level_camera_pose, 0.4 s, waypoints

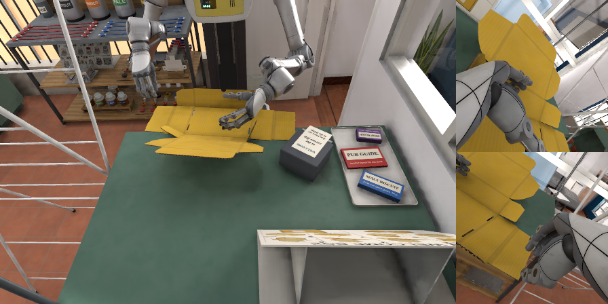R -332 612 878, 13 98 -15, -6 -14 -99, 32, tips 15 27 134, 25 74 135, 6 75 135, -11 75 131. L -58 597 734, -99 14 5, 4 -10 99, 104, tips 7 21 129, 25 -112 135, 6 -112 135, -11 -113 132. Base. Camera 690, -5 75 66, 100 7 0
R417653469513598485494486401032t500500500i500500500m500500500r500500500 L486649433401514505504490599104t500500500i500500500m500500500r500500500 B500500500

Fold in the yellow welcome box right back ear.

R417653470513598485494486401032 L486649434i500501500m500499500
